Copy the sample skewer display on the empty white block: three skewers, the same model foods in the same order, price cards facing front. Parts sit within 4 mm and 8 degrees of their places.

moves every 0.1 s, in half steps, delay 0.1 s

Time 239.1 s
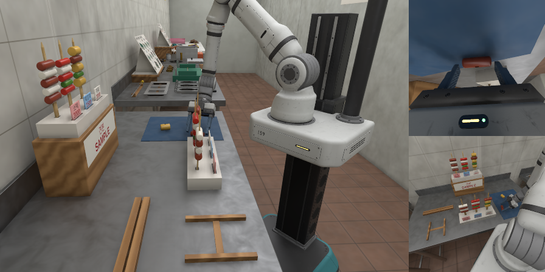C523 R494608506483576438596500473073e522472526

R500508500
hold
R500500500
hold
R500500500500500500481
R500500500
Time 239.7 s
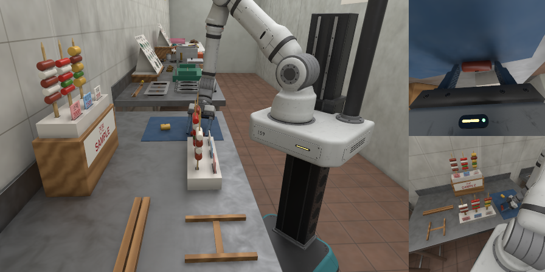C523 R494609506483576438596500473073e520474527

hold
hold
hold
hold
R500500500500500500492
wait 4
R500488500500500500504
R498474499
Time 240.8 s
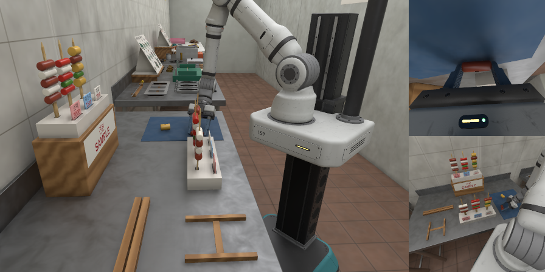C523 R494610506483576438596500473059e520474527

R496458492500496500500
R488446483500490500500
R473442467500482500500
R461444452500472500500
R453450443500466500500
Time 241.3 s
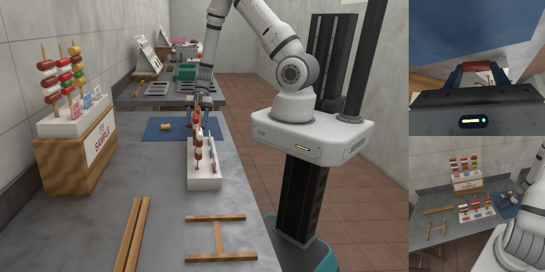C523 R491598502487577437598500480059e523466519

R449454438497464500500
R447454437497462500500
R447454437500462500500
R450454437500462500500
R455456438499462502500
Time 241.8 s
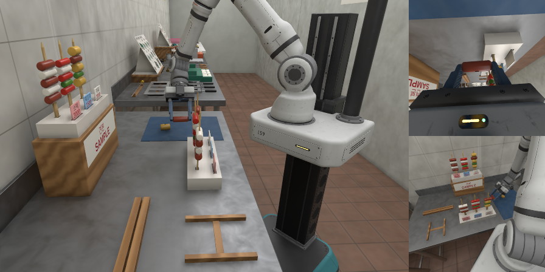C523 R477585486510577437599500515059e518462502

R465458440497462500500
R479460441498462499500
R498464440500462500500
R514468443499462502500
R521470443499462502500
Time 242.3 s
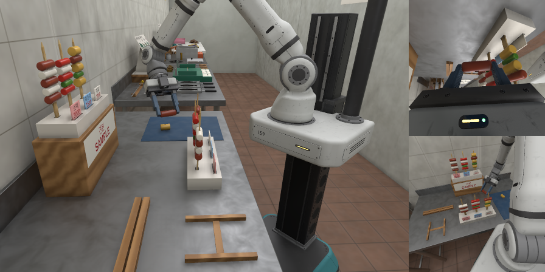C523 R470575470532577444587500549059e514461488

R524470445498462499500
R524470445500462497500
R521470446500462500500
R521470446500462500500
R523470447500462500500
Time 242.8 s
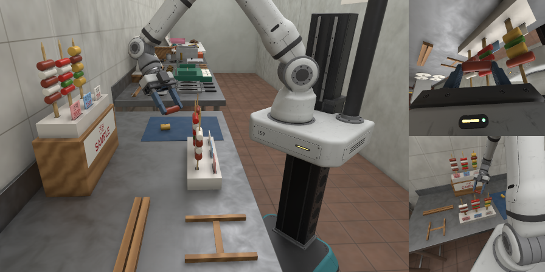C523 R476566455549576458565500576059e516458476

R523470447500462500500
R521468446500462500500
R521470446498462499500
R521470446498462499500
R520470447500462500500
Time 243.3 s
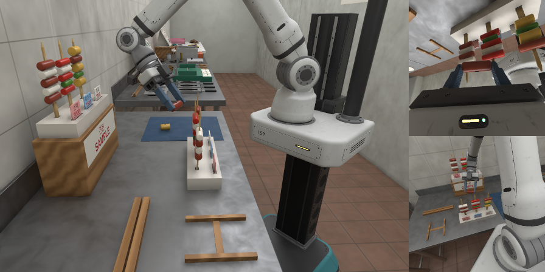C523 R482558440561577478533500594059e519456465

R520470447501464498500
R519472452501466498500
R514476458500470500500
R510482470500478500500
R507488480498486499500
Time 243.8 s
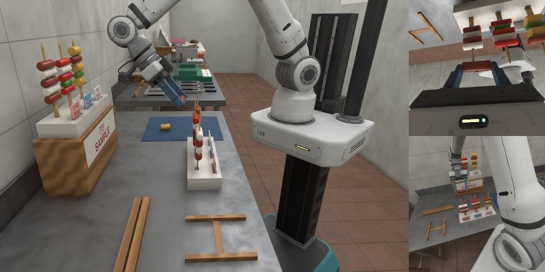C523 R487551427564576500501500600059e523456454

hold
R501498498500498500500
hold
hold
R507500500
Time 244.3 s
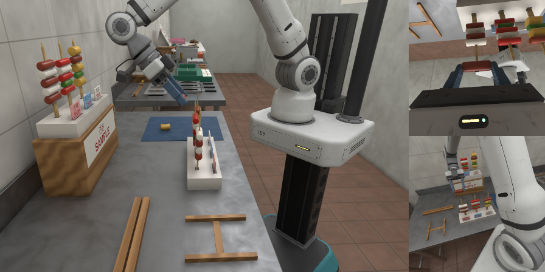C523 R488549424565576504494500600059e523456452

R516498502
R530498500500500503500
R542498502
R544498501500500503500
R539500502
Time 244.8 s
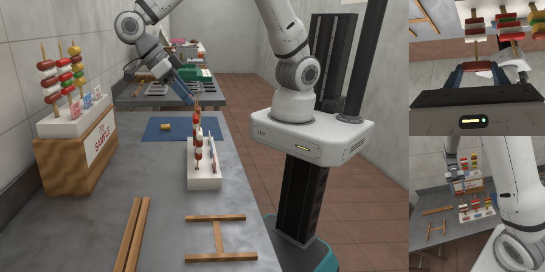C523 R494549425564577504494499600059e528453453

R528506503499500502500
R514510501
R506512499
R502518501
R499524502
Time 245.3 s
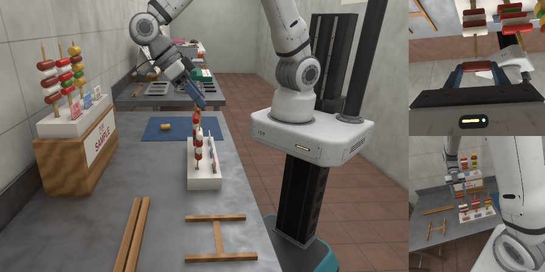C523 R500551425563578504494500600059e532450453

R497528500
R496530499
R493532500500500497500
R493530500
R492532501500500497500
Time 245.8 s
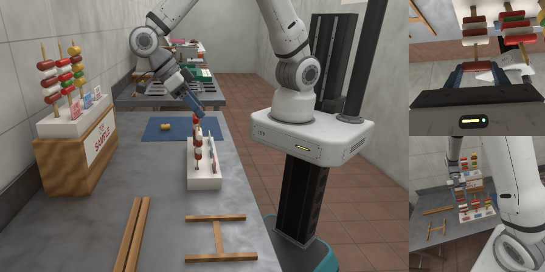C523 R499559425563577504494500600059e527453452

R493530500501500498500
R493528500501500498500
R496522499
R499518502
R500510500
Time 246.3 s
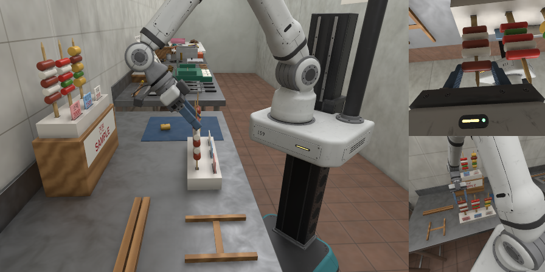C523 R497566425565576504494500600059e522458449

R500506500
hold
hold
hold
R500500500500500497515
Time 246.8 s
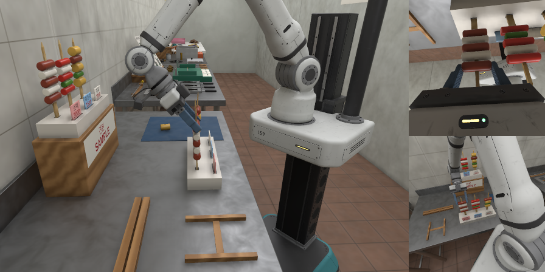C523 R497568425565576504494500600059e521458449

hold
R500500500500500500500
hold
hold
hold
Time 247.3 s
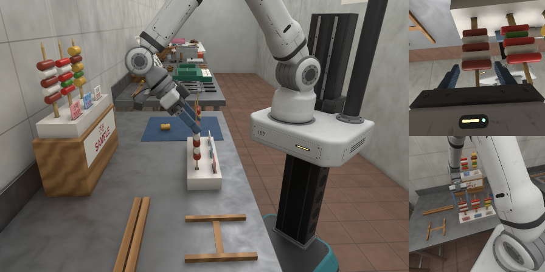C523 R497568425565576504494500600074e520459449

hold
hold
R492492501
R482484501
R466478504500502500500
R455476513500506500500
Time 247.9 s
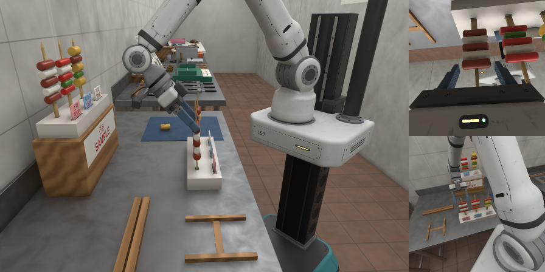C523 R495567425565576504494500600074e520459449

R453486535500514500500
R457500556500522500496
R466516577500530500500
R471528591500536500494
R473536598500538500500
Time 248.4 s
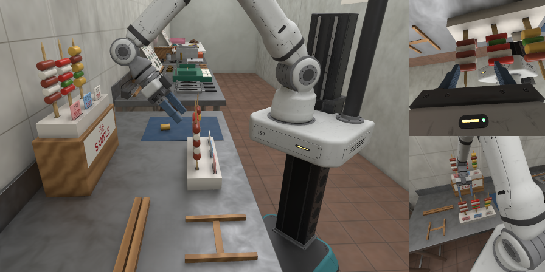C523 R484565436565576493510500599070e515460458

R473536598502538501500
R473534598502538501500
R473534598502538501497
R473536598500538500500
R471536597500538503500
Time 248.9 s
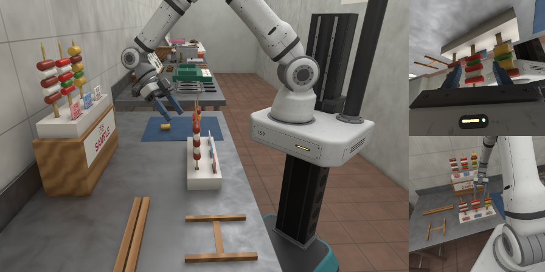C523 R477574462559576471545500589065e509464477

R470534598502536501500
R472534599502536501496
R470536598502538501500
R470536598502538501500
R472534599500538500500
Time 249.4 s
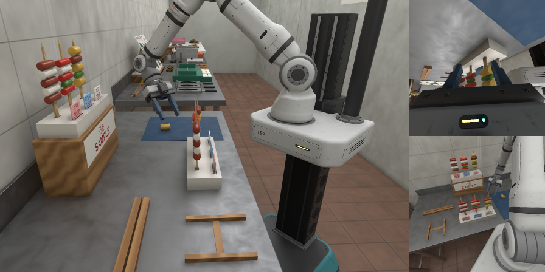C523 R469584489544576452573500568061e505472497

R469534600500538500496
R470536598502536501500
R472538592502534501500
R478538574502528501500
R483538552502520501500
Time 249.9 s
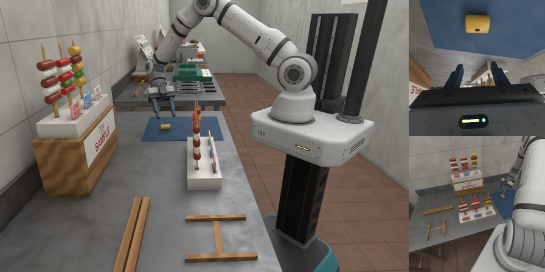C523 R461594515526576440592500539057e504484517

R491532528502512501500
R496522512
R498510503
R498504499500500500500
hold
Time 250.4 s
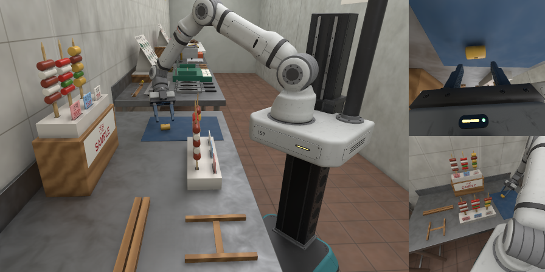C523 R459601523519577439596500530057e503491523

hold
R500502500
R500508500500502500500
R500518503
R502526501500502500500
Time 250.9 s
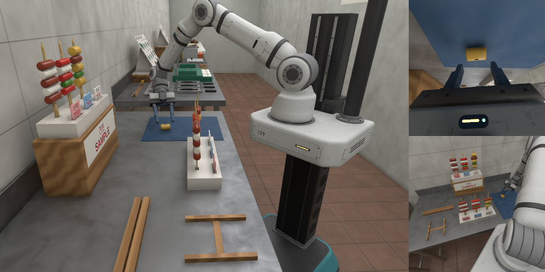C523 R459602523519576438596500529057e503491523

R500528500
R500528500
R499520502
R500514500
hold
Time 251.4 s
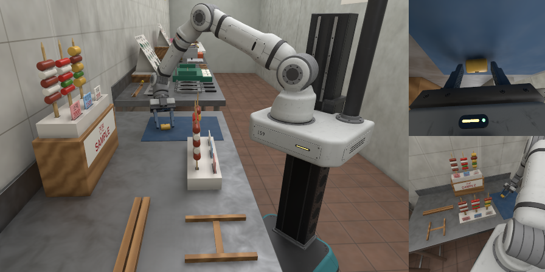C523 R458609523518576438596500528057e501496524

hold
hold
R500500500500500500479
hold
hold
hold
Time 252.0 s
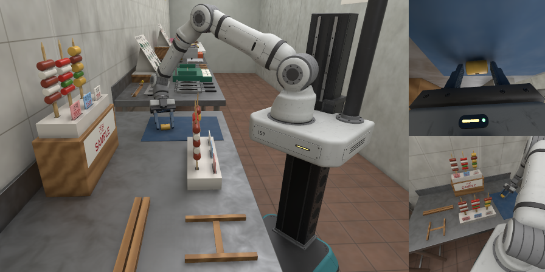C523 R459610523518576438596500528051e501497524

hold
hold
hold
R500498500500500500492
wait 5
R500490500
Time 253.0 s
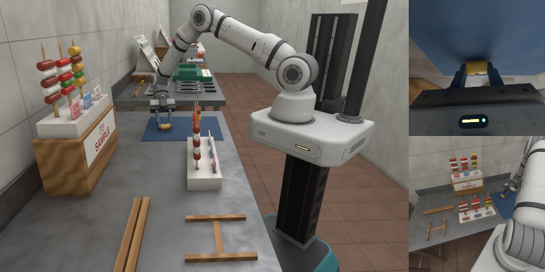C523 R459609523518576438596500528041e501496524

R501478498
R504462495500498500500
R507450490500492500500
R511444479500484500500
R518444466500476500500
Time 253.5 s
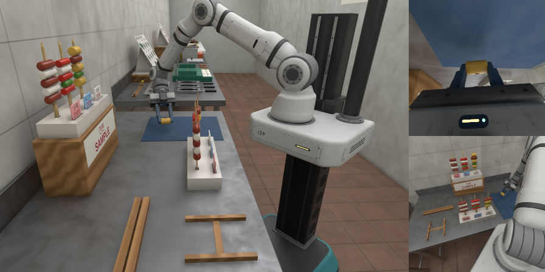C523 R460601522520577439595500532041e503491522

R522446459500470500500
R525450454498466499500
R527452452498464499500
R528452451500464500500
R528452451501464498500
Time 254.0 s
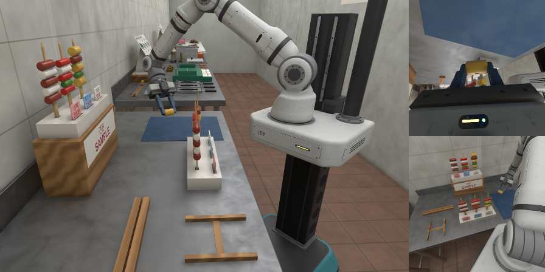C523 R466587510537576447581500558041e505479512

R525452451500464497500
R524452453498464499500
R527454452500464500500
R527452452500464500500
R524452453500464500500
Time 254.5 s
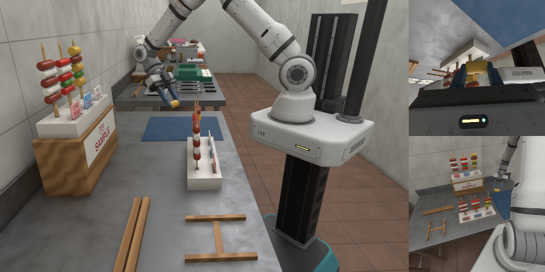C523 R473574497553577463557500582041e508469498

R524452453500464497500
R525452454500464497500
R525454454500464500500
R522454454500466500500
R522452454500466500500
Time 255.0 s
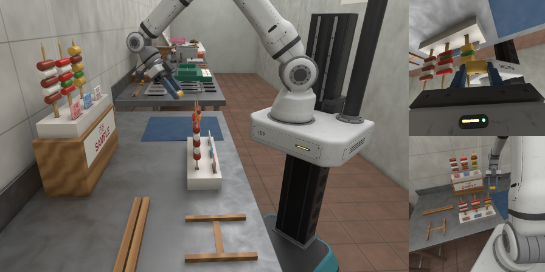C523 R480561484562577483527500596041e515460485

R522452454498464499500
R522458459498468499500
R517464465501472498500
R511474476501480498500
R508484483500488500500
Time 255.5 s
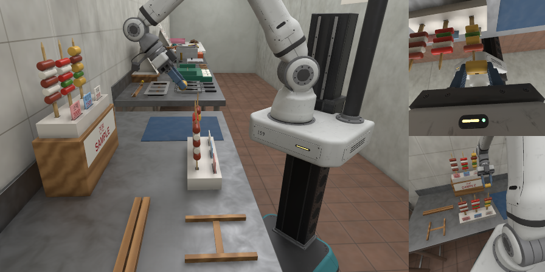C523 R485550473565576502498499600041e523453474

R503492492
hold
hold
hold
R507500500
R517500501
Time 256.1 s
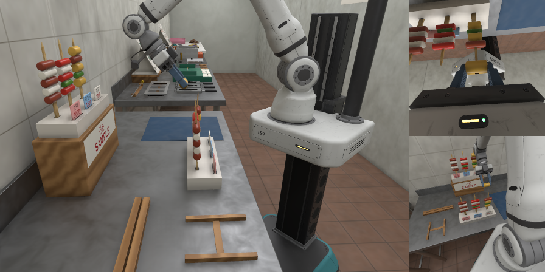C523 R485549472565576504494500600041e525452472

R532500502499500502500
R542500502
R543502503500500503500
R537504501
R524506501
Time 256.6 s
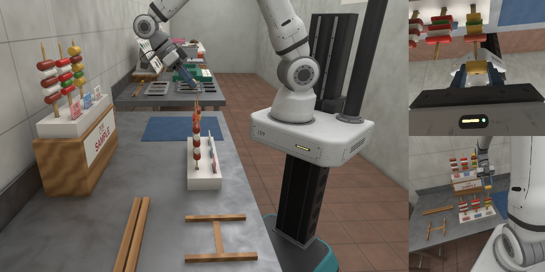C523 R494549472564577504494500600041e531448472

R513510500
R504516501
R500520500
R497524500
R496528499
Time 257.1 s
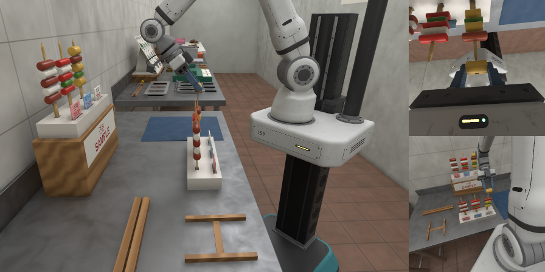C523 R497553472563577504494500600041e532448472

R493530500498500499500
R493530500500500497500
R492530501500500497500
R490528500500500497500
R493524500
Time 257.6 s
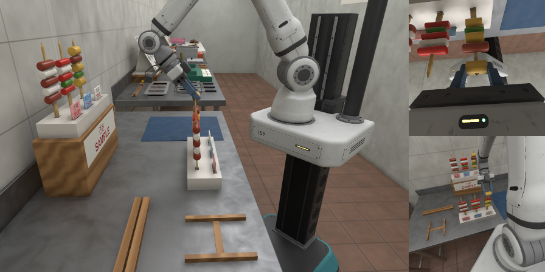C523 R496561472565576504494500600041e525452472

R497518500
R500512500
hold
R500502500
hold
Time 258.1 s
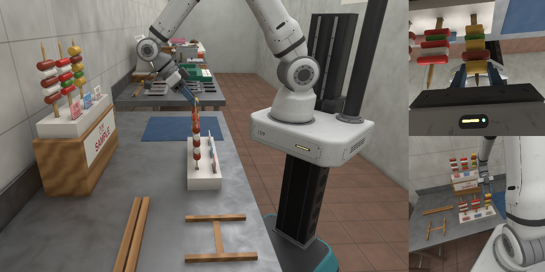C523 R495565472565576503495500600041e522454472

hold
hold
R500498500501500498515
hold
R500500500
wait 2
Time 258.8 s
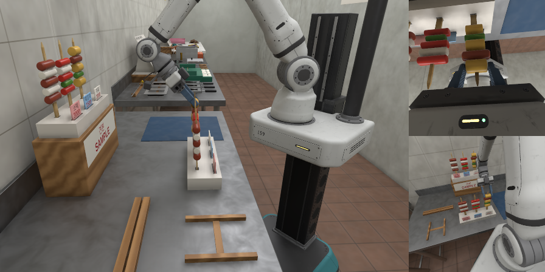C523 R495565472566575504494500600051e521454472

hold
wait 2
R493494500
R484488498500500500503
R471476495
R460466492500500500513
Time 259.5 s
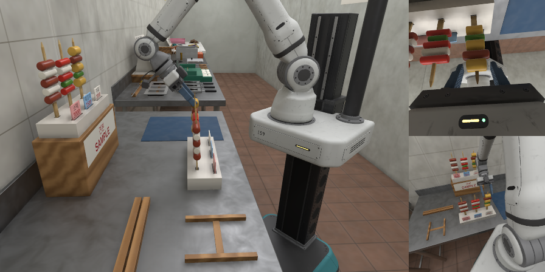C523 R492563472566575504494500600056e521454472

R449454484
R445444473499500502524
R445438460
R450436454499500502527
R454440455
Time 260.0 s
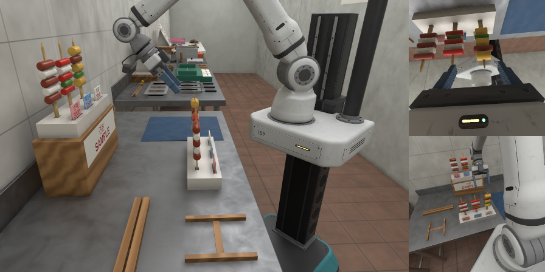C523 R478549465565576504494500600091e520456470

R462448461499500502514
R473464472
R483478482
R492490491500500500500
hold
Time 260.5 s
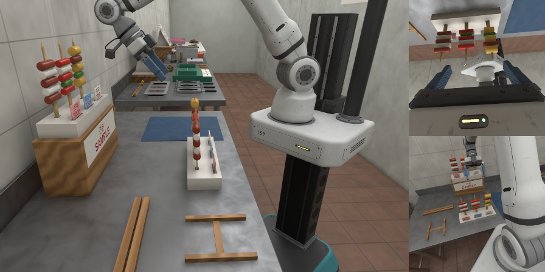C523 R470539457564577503494501600110e518457466

hold
hold
R504506491500500500497
R513516477500500500489
R523528457
R531540440500500500485
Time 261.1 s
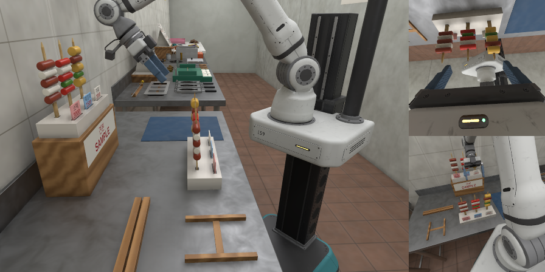C523 R472540455564577503494500600105e518457465

R538550428
R542554419500500500490
R543556417
R542554422500502500494
R541550436
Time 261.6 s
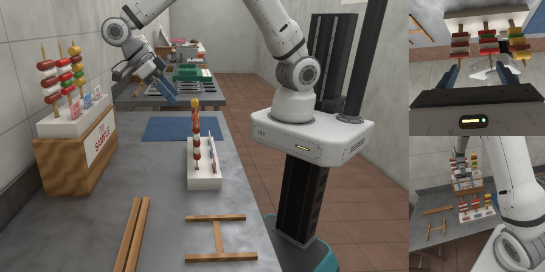C523 R482554435564576504494500600080e519458456

R541544453
R539536475
R537530491
R533524500
R527520501
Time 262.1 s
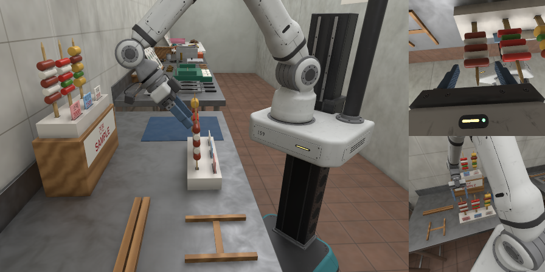C523 R492565425564576504495500600075e520459450

R520514500
R513510500
R506504502
hold
hold
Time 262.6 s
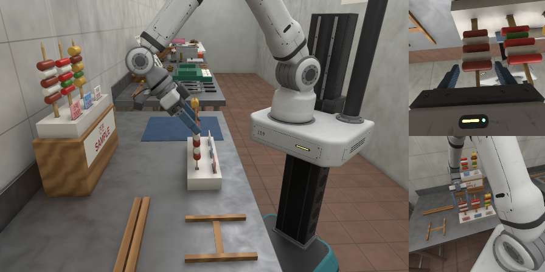C523 R497569425564576504495500600075e521458449

hold
R500500500500500500479
hold
hold
hold
hold
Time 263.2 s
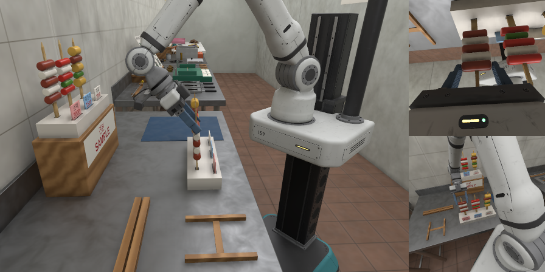C523 R497569425564576503495500600060e521458449

hold
R500498500500500500492
hold
hold
R500500500500500500504
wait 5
R504500501
R507500500
R510498500
R510498500
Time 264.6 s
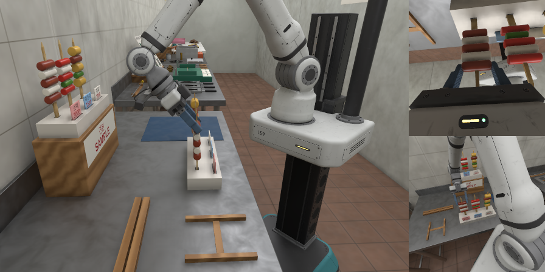C523 R498569425564576504495500600059e521458449

R507498500
R506498502
hold
hold
hold
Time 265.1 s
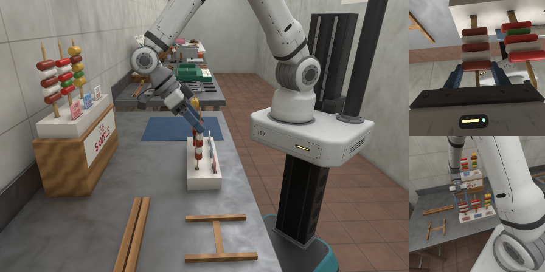C523 R500568425564577503495500600059e522457449

R498500499
R496500499
R493500500
R490500500
R490498500
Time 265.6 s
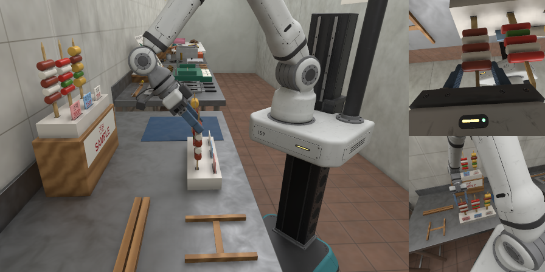C523 R499569425564576504495500600059e522458449

hold
R497500500
R500500500
hold
hold
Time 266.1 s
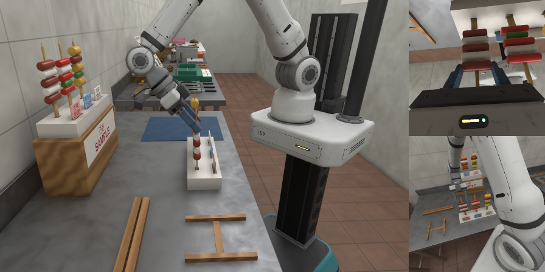C523 R497568425564576503495500600059e521458449

hold
R500500500500500500515
hold
hold
hold
hold
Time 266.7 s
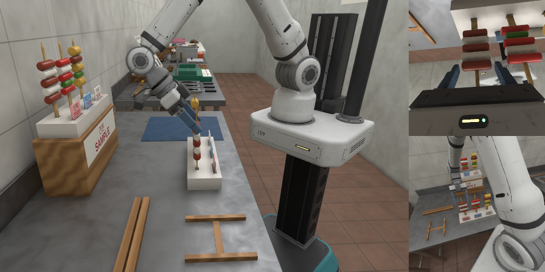C523 R497568425564576503495500600074e521458449

hold
R493494500
R483486499
R469474501
R456462504500500500509
R447450513
R443440522500500500520
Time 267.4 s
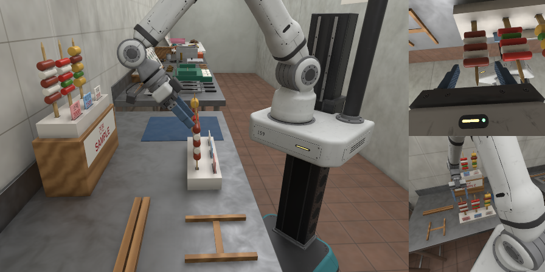C523 R491563425564577504495500600077e520459450

R443430532
R445426539500500500514
R452432539
R460442535500498500505
R471460525
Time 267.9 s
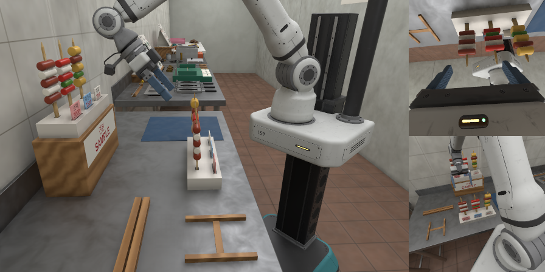C523 R476545433564577503495500600106e518458456

R481474515500500500500
R492488507
R499496502
hold
hold
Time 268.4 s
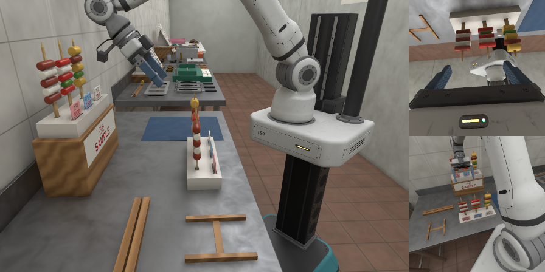C523 R472539437564577503495500600110e518459458

hold
hold
hold
hold
hold
